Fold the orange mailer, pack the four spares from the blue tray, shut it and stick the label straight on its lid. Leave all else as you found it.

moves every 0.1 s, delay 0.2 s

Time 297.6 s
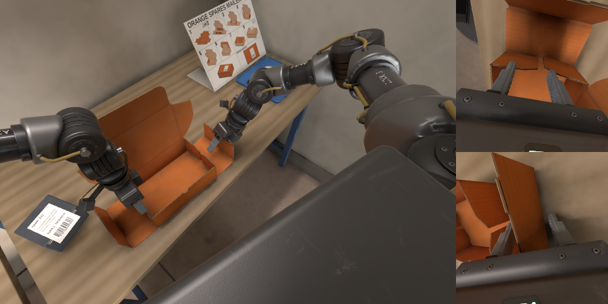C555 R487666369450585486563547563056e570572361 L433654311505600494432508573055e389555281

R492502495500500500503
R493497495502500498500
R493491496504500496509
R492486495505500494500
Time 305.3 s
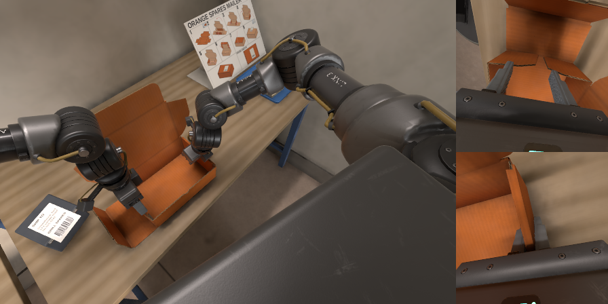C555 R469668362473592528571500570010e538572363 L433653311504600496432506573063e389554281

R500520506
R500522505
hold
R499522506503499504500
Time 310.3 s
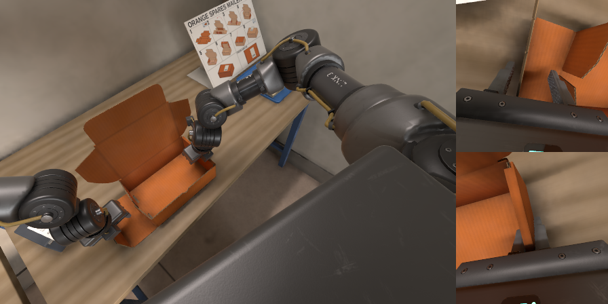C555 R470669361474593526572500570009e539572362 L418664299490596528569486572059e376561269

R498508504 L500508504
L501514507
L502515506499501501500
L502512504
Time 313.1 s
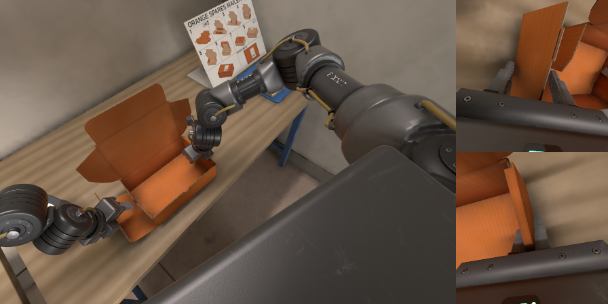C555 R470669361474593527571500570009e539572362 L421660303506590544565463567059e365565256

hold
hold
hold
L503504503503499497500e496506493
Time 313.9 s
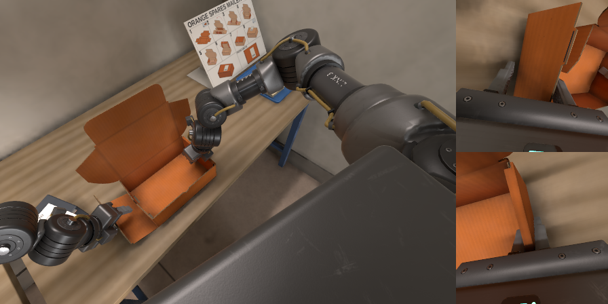C555 R470669361474593526571500571009e539572362 L421662303510587548562456565059e361569249

L507492509496500504510
L510487511495500505500
L512484514495500505507
L514483517495500504500
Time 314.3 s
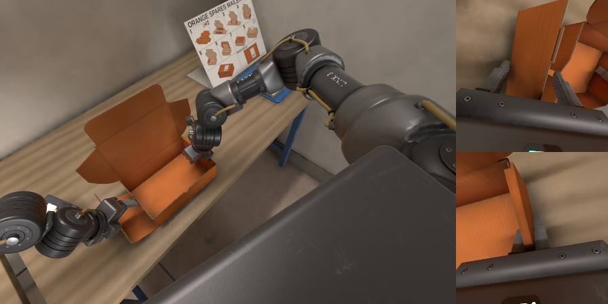C555 R470669361474593526571500571009e539572362 L424660305508588546563459566073e364568253

L515485518496500504506
L517487518
L517489519e520488521
L515492517502500497500e508494509
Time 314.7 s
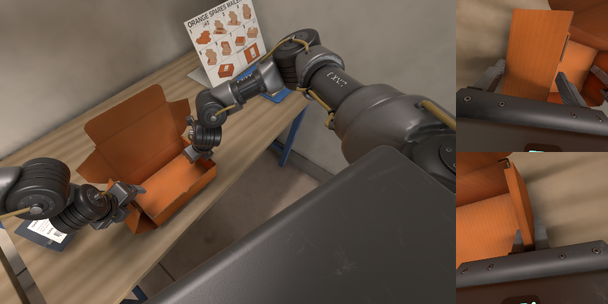C555 R470669361474593526571500571009e539572362 L430653312503591541565467568087e374560267

L512495514505500494500
L508496509510500490500
L505495506513500487500
L501495503514500486500
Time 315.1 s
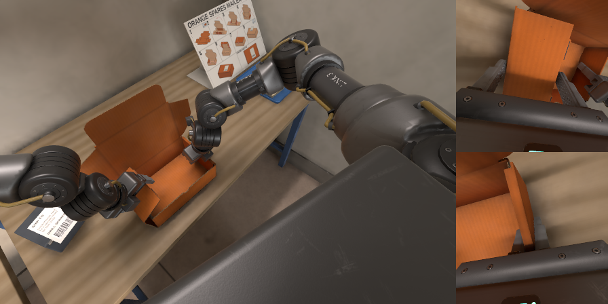C555 R470669361474593526571500571009e538572362 L435650317507589545563461567087e378557271

L500495502514500486500
L498495500514500487500
L498496500513500488500
L498498500508500493500
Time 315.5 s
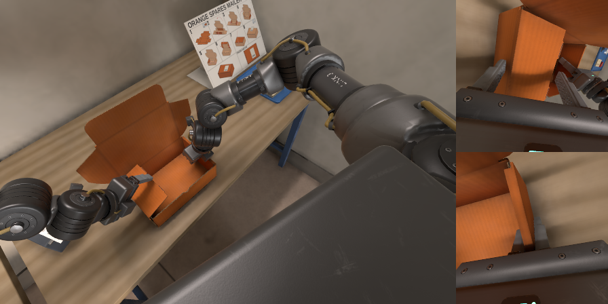C555 R470669361474593526571500571009e539572362 L436648318523576561554438557087e366568256

L499499501504500497500
hold
hold
hold
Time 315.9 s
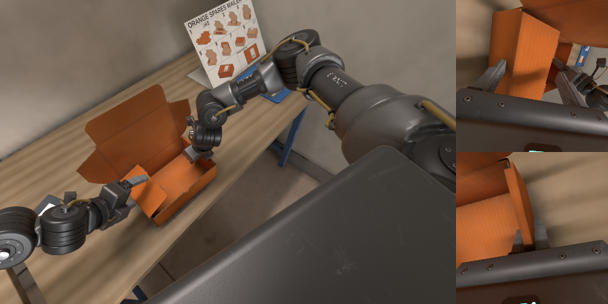C555 R470669362474593526571500571009e539572362 L435647318529567568548428550087e360577243

L499503500500500500479
L498504499500500500467
L497506498
L497506498499500500500
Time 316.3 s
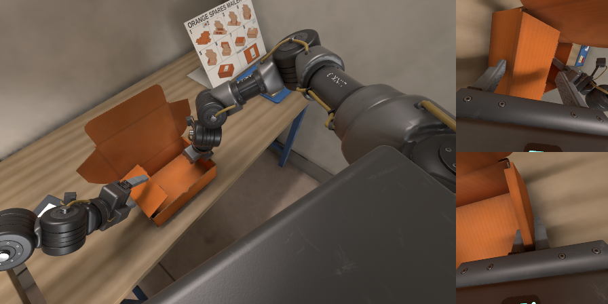C555 R470669361474593526571500571009e539572362 L435647317528567568548428550087e360577243

L498507499497500501500
L500507502496500503500e504492514
L502510503492500507500
L503510504488500510500
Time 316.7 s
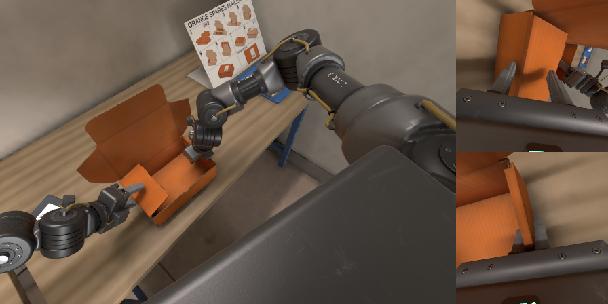C555 R470669362474593527571500571009e539572362 L434649316527569567549430552054e360578242

L504509505484500515500
L504509505481500518500
L502508505479500520497
L500509505479500521500
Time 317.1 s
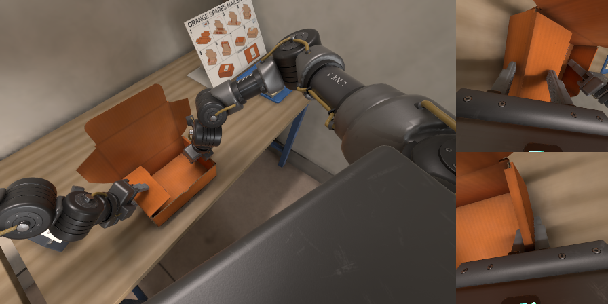C555 R470669362474593526571500571009e539572362 L435652316515584553560450563054e367568257

L495511505481499524496e568480552
L490512506485498526488
L486513509494498520500
L487514512502499512490
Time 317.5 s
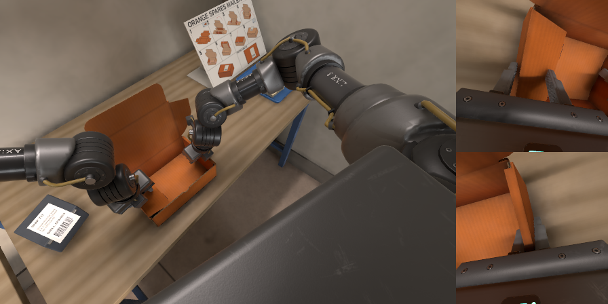C555 R470669362474593527571500570009e539572362 L434656317487595527569489572044e391557281

L486515508505500507485
L489515505505500505490
L491515502503500503490
L491515500500499501490
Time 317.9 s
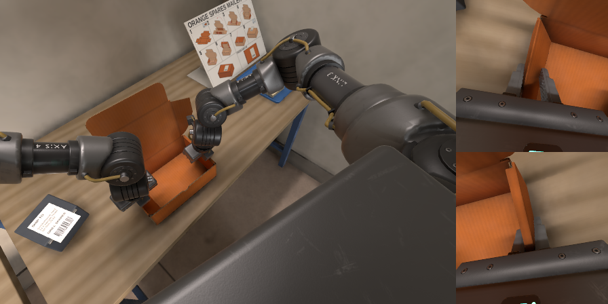C555 R470669363475593527572499569009e539572362 L429660320471592528569500572025e403559288

L492512500499499501490
L494509501
L495507502500499501496
L496506502500499501500
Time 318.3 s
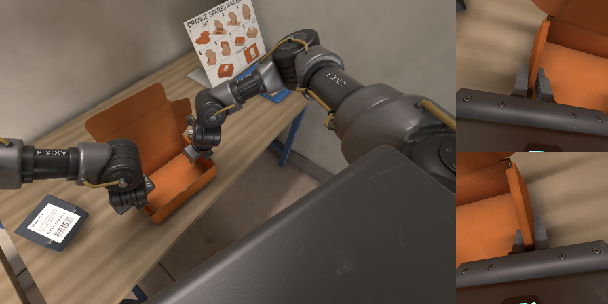C555 R470669362475593527572499569009e538572362 L427663319470591529569499572013e402561287

hold
L496506502
L496508502
L496511501
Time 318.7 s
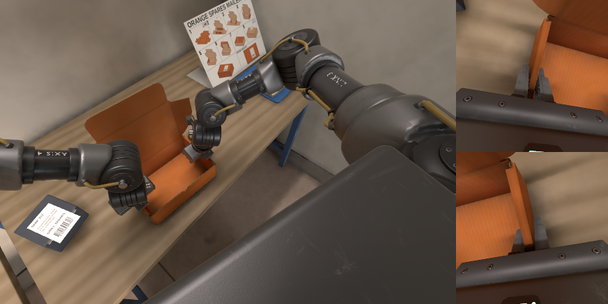C555 R470669362474593527572499569009e538572362 L427663319470591530569499572012e402562287

L496514501
L496516501
L497516501
L497516500
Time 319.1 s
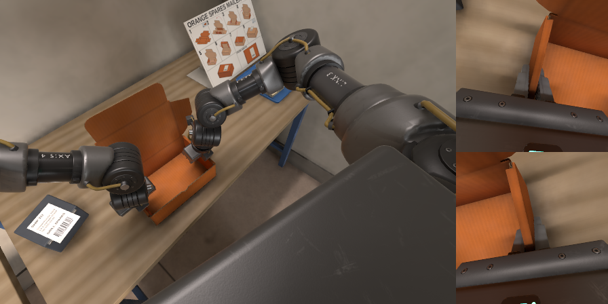C555 R470669362474593527572499570009e538572362 L426666319469590530569500572012e402563287

L497519501
L497521501
hold
R496508500504498505506 L496517502
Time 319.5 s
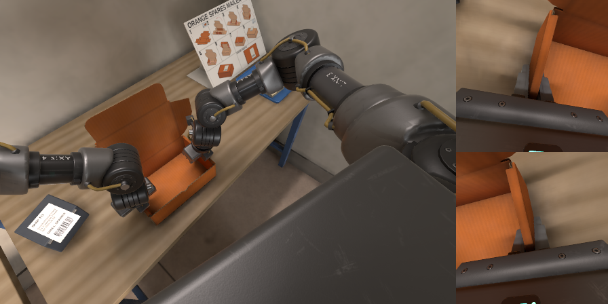C555 R470669363474593527572499570009e538572362 L427668319471592528569499573011e401565287

hold
hold
hold
hold
L495518503
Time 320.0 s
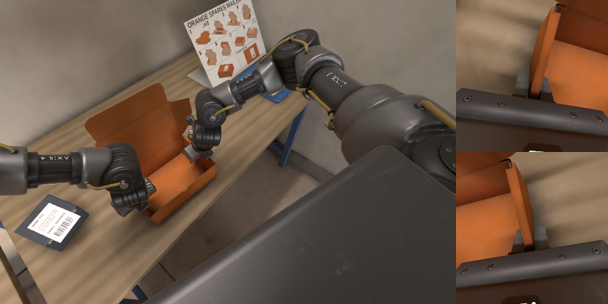C555 R470669363474593527572499570009e538572362 L427668319473593526568500573011e401565286

L495519503
L495520503e507520499
hold
hold
hold
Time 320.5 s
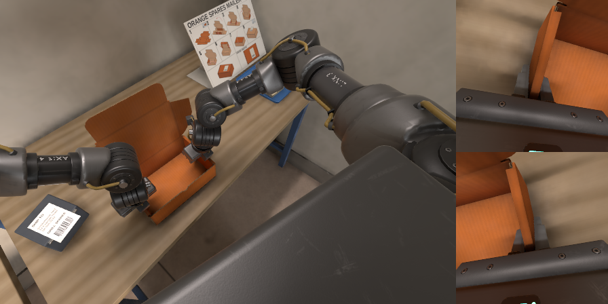C555 R470669363474593527572499570009e538572362 L427669319473593526568500573011e400566286

hold
hold
L494520504
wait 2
L494518503504500506497
L494516503504500506497
L494516503505500506497
L494516503505500506497
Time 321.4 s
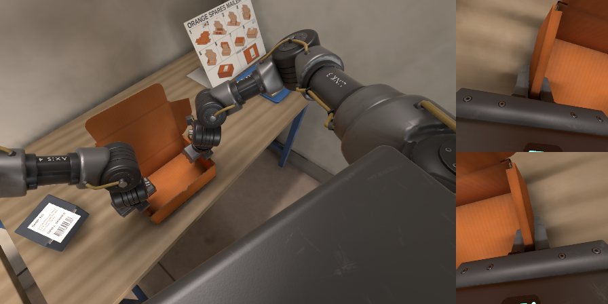C555 R470669363474593528572499570009e538572362 L427669319474593525568500573011e399567286

L494517503505501506497
L494519503504501506497
L494519503504501506497
L494519503505501506497
L494519503505501506497
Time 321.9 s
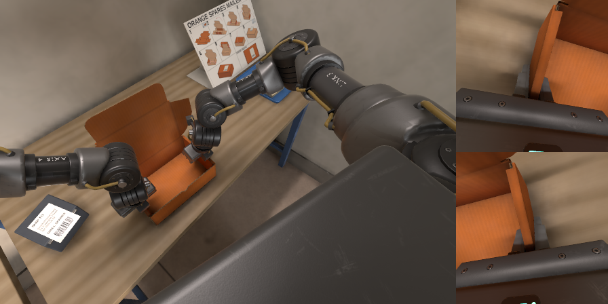C555 R470669363474593528572499570009e538572362 L427669319474593525568500573011e399567286

L494519503504501506497
L494519503504501506497
L494519503505501506497
L494519503505501506497
L494519503504501506497
L494519503504501506497
L494519503505501506497
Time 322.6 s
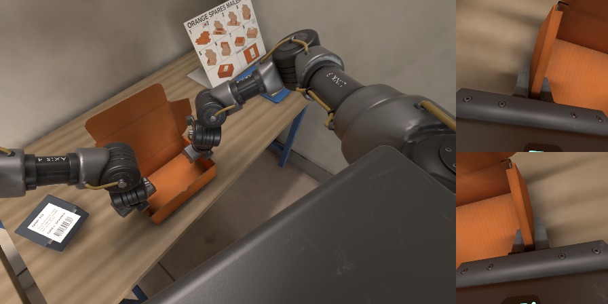C555 R470669363474593528572499570009e538572362 L427669319474593525568500573010e399567286

L494519503505501506497
L494519503504501506497
L494519503504501506497
L494519503505501506497
L494519503505501506497
L494519503504501506497
L494519503504501506497
L494519503505501506497
L494519503505501506497
L494519503504501506497
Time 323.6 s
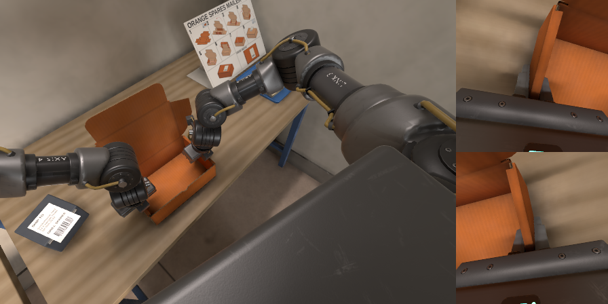C555 R470669363474592528572499570009e538572362 L427669319474593525568499573010e399567286

L494519503504501506497
L494519503505501506497
L494519503505501506497
L494519503504501506497
L494519504504501506497
L494519504505501506500
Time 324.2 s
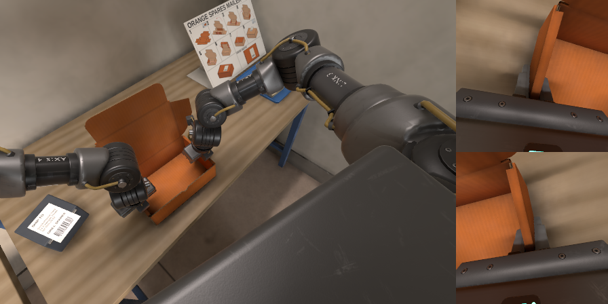C555 R470669363474592528572499570009e538572362 L427669318474593525568499573010e399567285

hold
hold
hold
L494520504
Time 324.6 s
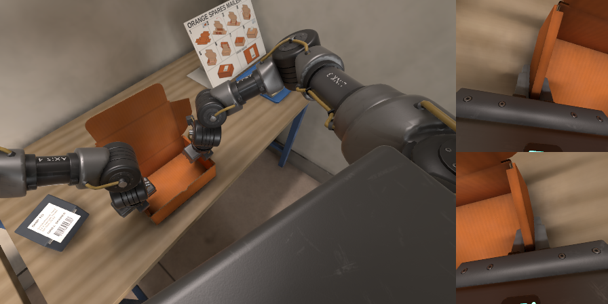C555 R470669363474592528572499570009e538572362 L427669319474593525568500573010e399567286

hold
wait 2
L494515504505501506495
L494510503504501506510
L497504503503500504506
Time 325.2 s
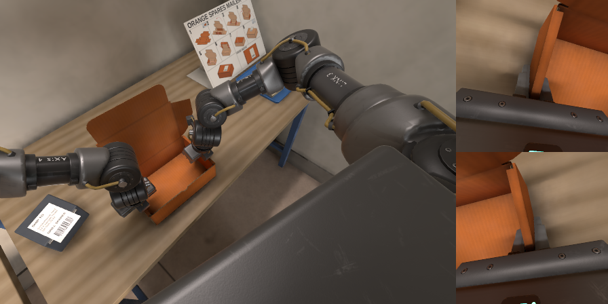C555 R469669363474592528572499570009e538572362 L427669319474593525568500573010e399567286

R497509500 L500499502501500502522
L500495502
L500494502501500502500
hold
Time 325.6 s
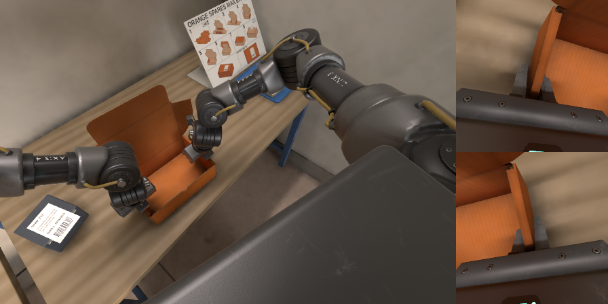C555 R470668362474592528571499570009e539572362 L428668318474594524568500573016e400566285

hold
hold
hold
hold
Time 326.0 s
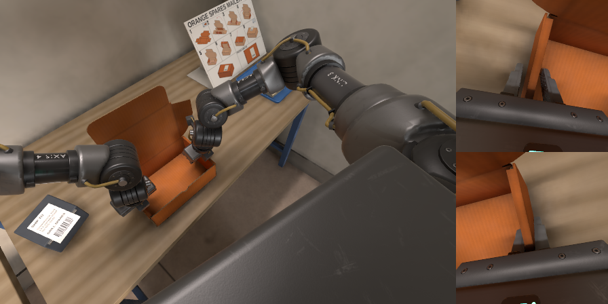C555 R470668362473592527571499571009e539572362 L428666318473593525568500573031e400565285

hold
hold
L499502501
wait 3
L500492501
R498508501503500504500 L500481501
R498505501502500502500 L500469501e497474502
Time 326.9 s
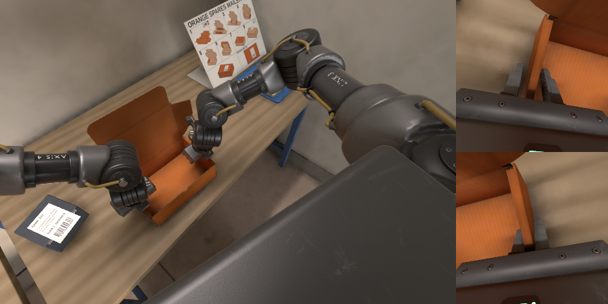C555 R470668362473592527570499571009e539572362 L428667318473593525568500573031e400566285

R498501502500500500500 L500461501e499463503
R500500504 L501455500e504452504
R504500507501502501500e504497501 L503454496e506450502
R511501512 L506454489e509446500
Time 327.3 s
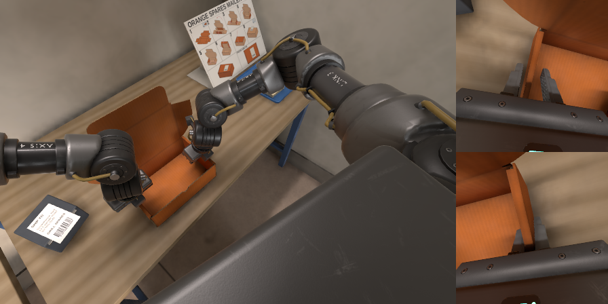C555 R470669361474593527570499571009e539572361 L428655318473593525568500573031e399556286

R516501518501502501500 L508457485e510451498
R521501524501503500500 L508466485e508463497
R524501529501504500500 L506475489e508471497
R526501532501505500500 L503487494
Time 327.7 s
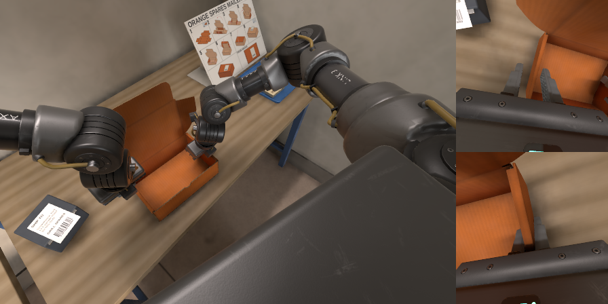C555 R473668366474593527572500569009e542570362 L430636314473593526568500573031e403534286

R528501534501505501500
R530501536501505501500
R532501538501505500500
R532501538501505500500
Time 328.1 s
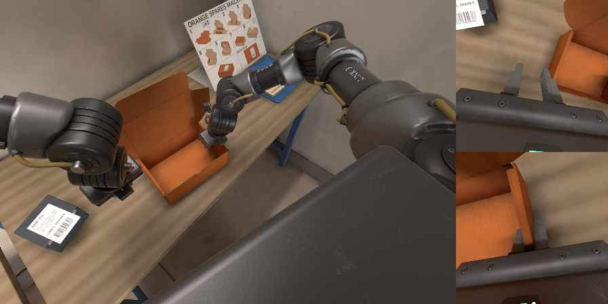C555 R484668378476593529576500565009e552569363 L431629311473593525568500573031e405527285

R532501537501505500500
R530500536502505501500
R529500534502505501500e514497499
R528501532501505500500
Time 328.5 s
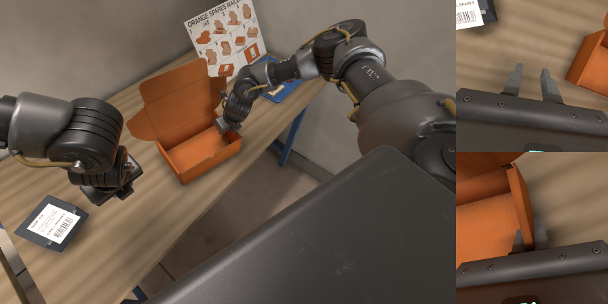C555 R497668393478593530581500559009e562568362 L431630311473593525568500573031e405527285

R524501530501504500500
R521501526501504500500
R517501520502503500500
R512500514502502500500
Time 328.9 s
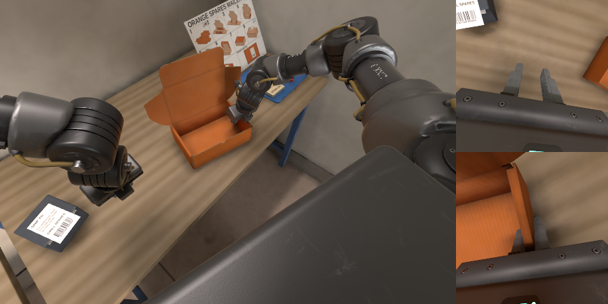C555 R508668406480593531585500553009e567566362 L431629311473593525568500573031e405527285

R507501509501501500519
R503501505
R501501502501500500500
hold
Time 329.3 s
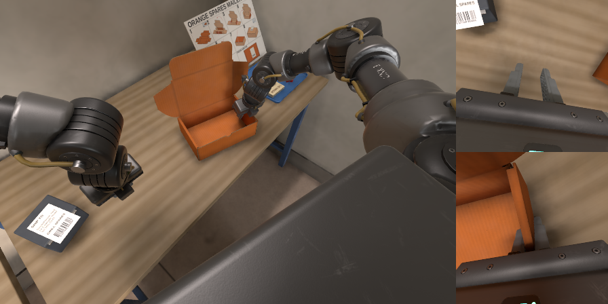C555 R513668413481593533586500550009e568567362 L431629311473593525568500573031e404527285

hold
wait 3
R500500500
R500493500
R500484500
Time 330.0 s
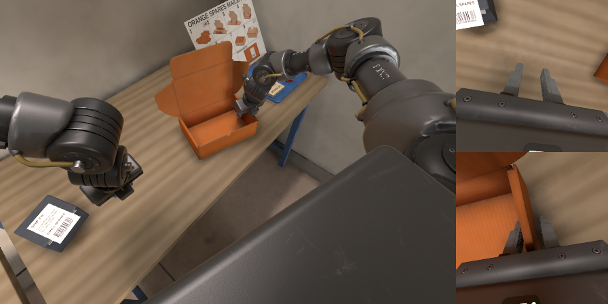C555 R514668413482593533587499550028e568567362 L431630311473593525568500573031e405527285

R499471500
R499462499
R500458499
R502457498
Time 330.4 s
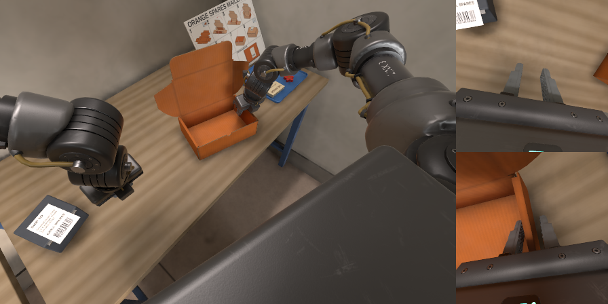C555 R514662413481592533586499550028e570563361 L431630311473593525568500573031e404527284

R508457496
R514458493e521473495 Le500500500
R515465492
R512475492
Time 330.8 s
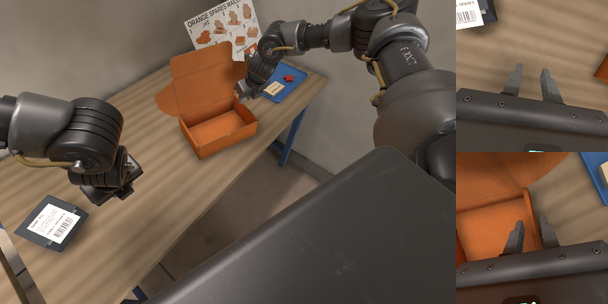C555 R515645412481592534586499550028e576553361 L431630311473593525568500573031e405527285

R507487495
hold
hold
hold
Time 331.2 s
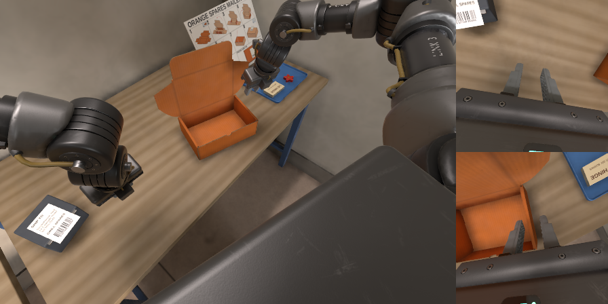C555 R520633409481592534586499550028e583547359 L431629311473593525568500573031e404527285

hold
hold
hold
R501499499 L501499499
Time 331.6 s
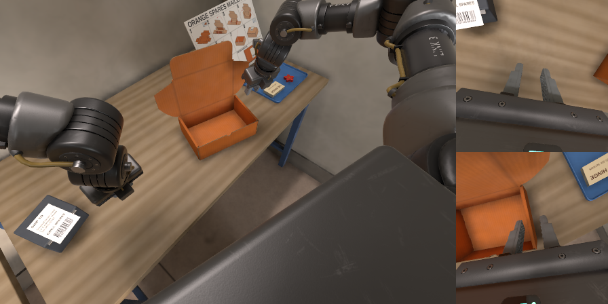C555 R520633409481592533586499550028e583546359 L431630311473593525568500573031e405527285

L501498498
R501499499
hold
hold
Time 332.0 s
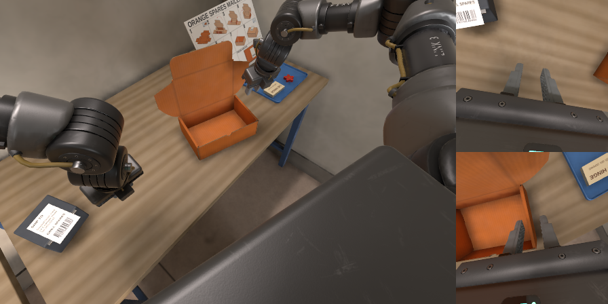C555 R520633409481592533586499550028e584546359 L432629310473593525568500573031e405526285

hold
R495490497
R490479494
R483465489
R479456486
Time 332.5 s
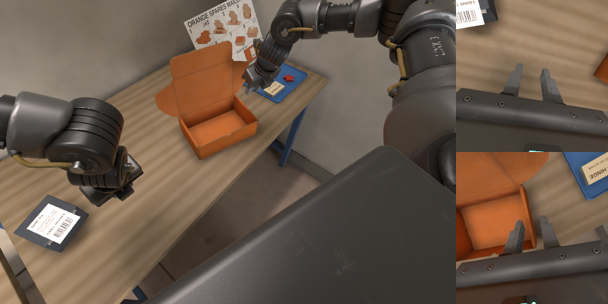C555 R520632409481592533586499550028e584546358 L432629310473593525568500573031e405526284

R477451485
R477451486
R476452485e482471500
R477453486e482468498
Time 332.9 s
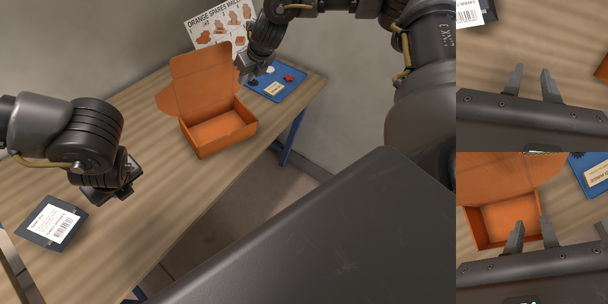C555 R512615404481592534586500550028e581538359 L432629310473593525568500573031e405526285

R481461488e484470497
R487472491e488474496
R493485495
R498495499
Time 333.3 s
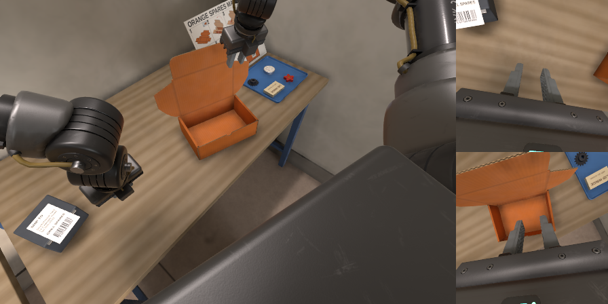C555 R503597398481592534586499550028e574526358 L432629310473593525568500573031e405526285

hold
hold
hold
B497500496
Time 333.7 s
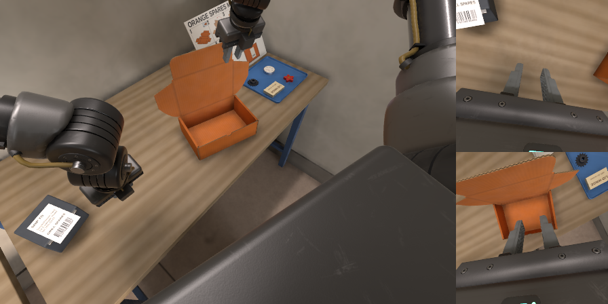C555 R501593397481592533586499550028e572522358 L432629310473593525568500573031e405526285

B488500484
B476501467
R506498497 L504498499 B464502451
B456502441
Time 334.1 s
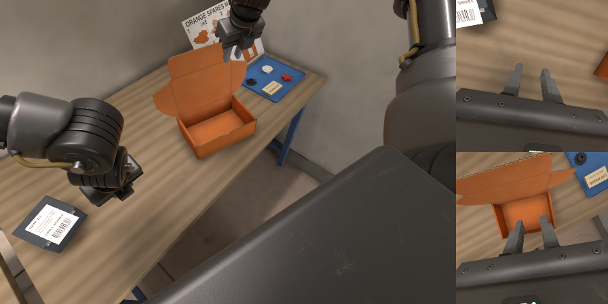C555 R502594397482593533586499550028e573522357 L432630310473593525568500573031e406526284

L505497497 B451503436
B451503433
R498499499 B454503437
R498500500 B462502449
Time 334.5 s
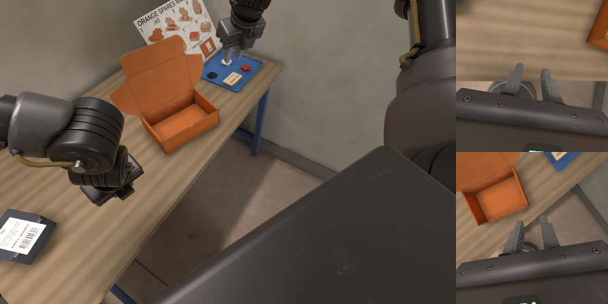C555 R502593397481592533586500550028e571522357 L431629310473593525568500573031e404526284

R497501502 B471501462
B485500480
R495502502 L496502501 B495500491
R493502503 B500500491
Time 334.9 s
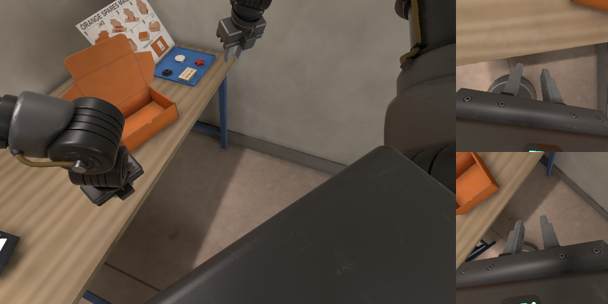C555 R502593397481592534586500550028e572522358 L431629311472593525568500573031e404527286

R495502502 L496502501 B501500483
B501500474
L505498499 B500500466
R505499499 B500500459
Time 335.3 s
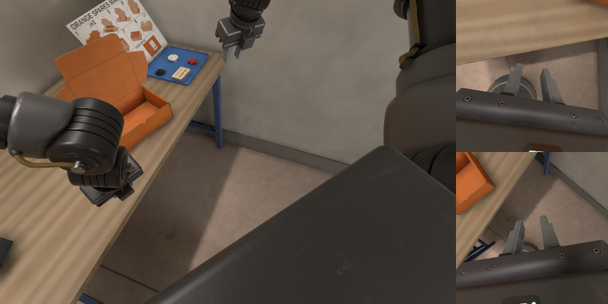C555 R502593397482593533586499550028e574522357 L432630310473593525568500573031e406526284

B500500453
B500500447
R499500500 B500500440
L501499500 B500500435
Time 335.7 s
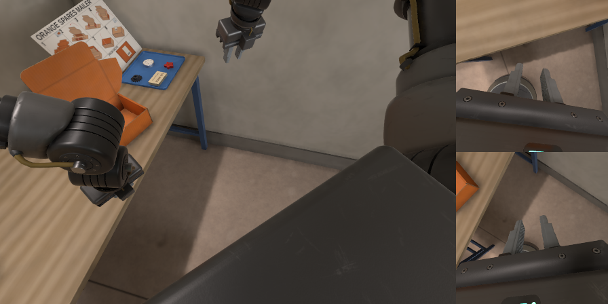C555 R502593397481592533586500550028e572522358 L432629310473593525568500573031e404527285

B500500430
B500500425
B500500422
R500500500 B500500419
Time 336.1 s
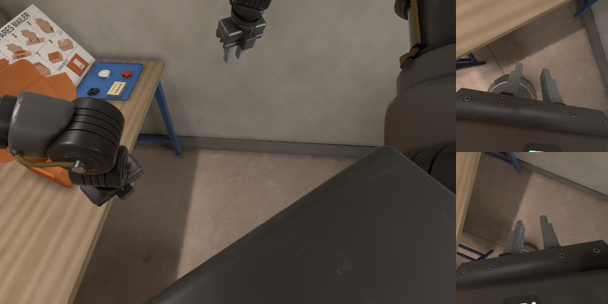C555 R502593397481592533586499550028e573522357 L432629310473593525568500573031e405526285

L500500500 B500500417
R501499499500501500500 B501500414
B501500413
B500500413
